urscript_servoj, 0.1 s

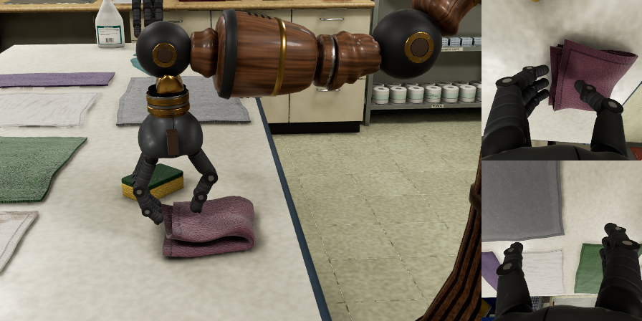R joints 53 0 61 0 -114 -90, 699 -237 234, 0 0 -100, 0 100 0, 126, tips 0 -75 145, 23 74 147, 0 74 147, -23 74 147. L joints 36 6 60 5 -97 3, 641 296 47, -2 -1 -100, -99 -10 2, 42, tips 0 30 145, 23 -29 146, 0 -29 146, -23 -28 146. Torso joints 916. Camera 606 1095 433, -7 -93 -37, -100 8 -1
servoj([0.9205, -0.0001, 1.0725, -0.0004, -1.9933, -1.5708]) # right
rq_move(0) # right
set_thumb([0.000, -0.075, 0.145]) # right
set_index([0.023, 0.074, 0.147]) # right
set_middle([0.000, 0.074, 0.147]) # right
set_ring([-0.023, 0.074, 0.147]) # right
servoj([0.6209, 0.1096, 1.0497, 0.0942, -1.6924, 0.0451]) # left
rq_move(171) # left
set_thumb([0.000, 0.030, 0.145]) # left
set_index([0.023, -0.029, 0.146]) # left
set_middle([0.000, -0.029, 0.146]) # left
set_ring([-0.023, -0.028, 0.146]) # left
set_torso([0.916])

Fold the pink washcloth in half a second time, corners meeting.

servoj([0.9216, 0.0004, 1.0697, 0.0002, -1.9919, -1.5710]) # right
servoj([0.6459, 0.0949, 1.0346, 0.0878, -1.7266, 0.1261]) # left
rq_move(183) # left
set_thumb([0.000, 0.027, 0.145]) # left
set_index([0.023, -0.026, 0.146]) # left
set_middle([0.000, -0.026, 0.146]) # left
set_ring([-0.023, -0.026, 0.147]) # left
